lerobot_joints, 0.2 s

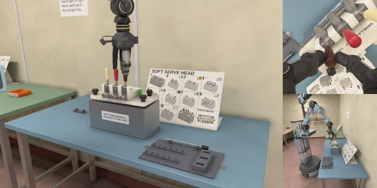R joints 2 29 -7 113 13 36 -80, 668 -55 309, 6 7 -100, 48 87 9, 13, tips 0 -19 175, 30 95 176, 0 17 177, -30 95 176. Torso joints 606. Base. Camera 7 -876 486, 66 71 -26, 73 -68 -3
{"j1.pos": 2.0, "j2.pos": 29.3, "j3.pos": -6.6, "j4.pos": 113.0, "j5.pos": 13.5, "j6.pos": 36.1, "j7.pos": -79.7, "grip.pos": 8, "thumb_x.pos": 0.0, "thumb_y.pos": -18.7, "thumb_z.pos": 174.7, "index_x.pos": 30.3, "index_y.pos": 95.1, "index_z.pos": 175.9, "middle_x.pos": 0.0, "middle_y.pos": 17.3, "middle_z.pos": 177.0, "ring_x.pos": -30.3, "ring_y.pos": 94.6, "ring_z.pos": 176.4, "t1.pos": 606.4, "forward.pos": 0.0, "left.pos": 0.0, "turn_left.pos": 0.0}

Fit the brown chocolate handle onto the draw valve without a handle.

{"j1.pos": 1.9, "j2.pos": 29.3, "j3.pos": -6.7, "j4.pos": 113.0, "j5.pos": 13.6, "j6.pos": 36.0, "j7.pos": -79.2, "grip.pos": 0, "thumb_x.pos": 0.0, "thumb_y.pos": -11.7, "thumb_z.pos": 172.7, "index_x.pos": 30.3, "index_y.pos": 94.8, "index_z.pos": 176.1, "middle_x.pos": 0.0, "middle_y.pos": 6.3, "middle_z.pos": 174.0, "ring_x.pos": -30.3, "ring_y.pos": 94.5, "ring_z.pos": 176.5, "t1.pos": 606.3, "forward.pos": 0.0, "left.pos": 0.0, "turn_left.pos": 0.0}
